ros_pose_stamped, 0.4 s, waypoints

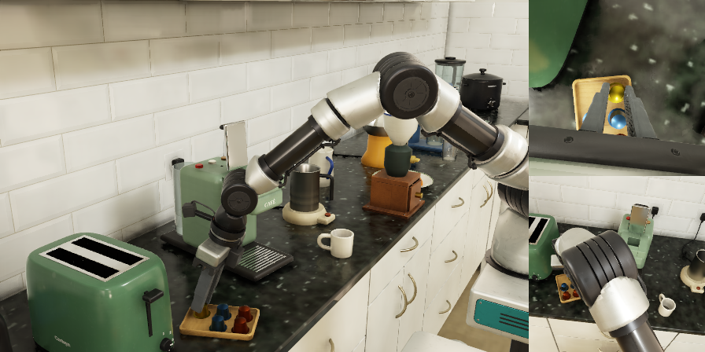R 577 358 36, 33 7 -94, 21 -98 0, 24. Camera -74 1091 631, 53 -79 -31, -83 -56 0
pose: {position: {x: 0.5770, y: 0.3580, z: 0.0361}, orientation: {x: -0.980, y: -0.102, z: -0.173, w: 0.018}}
gripper: {position: 0.0241}

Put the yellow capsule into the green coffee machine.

pose: {position: {x: 0.5750, y: 0.3536, z: 0.0795}, orientation: {x: -0.980, y: -0.100, z: -0.172, w: 0.017}}
gripper: {position: 0.0220}
